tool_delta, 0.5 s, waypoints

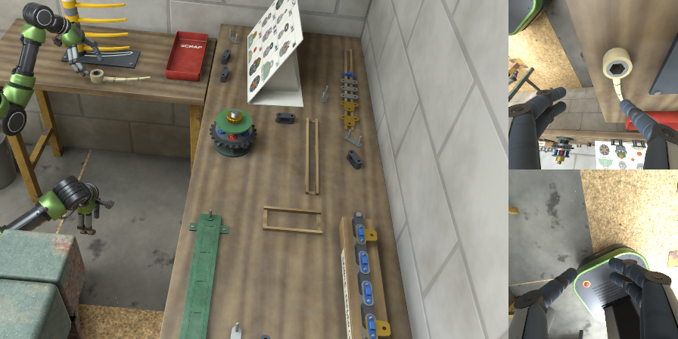R -413 1300 970, 0 100 0, -12 0 -99, 45, tips 0 -32 146, 12 30 146, -12 31 147. L -488 1053 1471, 49 85 -20, 34 3 94, 78, tips 0 48 145, 12 -47 146, -12 -47 146. Base. Camera 1894, 6 72 69, 100 -8 0

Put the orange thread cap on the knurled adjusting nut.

R500500500500500500501t500500500i500500500m500500500 L518531476491488491501t500500500i500500500m500500500 B500500500
